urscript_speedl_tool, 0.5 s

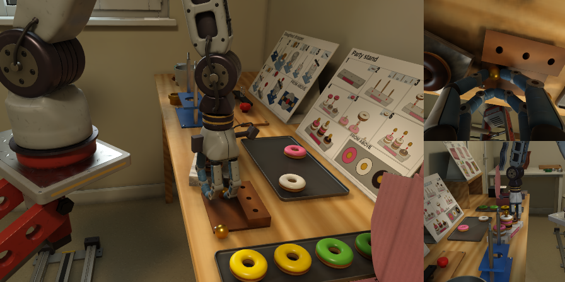R 17 379 583, 1 100 0, 43 0 -90, 16, tips 19 -16 145, 18 16 145, -18 5 141, -18 -5 141. Base. Camera 402, 1 41 91, 100 -2 0

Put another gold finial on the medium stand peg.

speedl(in_tool([0.006, -0.011, -0.092, 0.00, 0.00, -0.14]), a=5)
rq_move(255)
set_thumb([0.000, -0.015, 0.011])
set_index([0.000, 0.020, 0.017])
set_middle([0.000, 0.017, 0.017])
set_ring([0.000, -0.017, 0.017])
set_base([0.000, 0.000, 0.000])
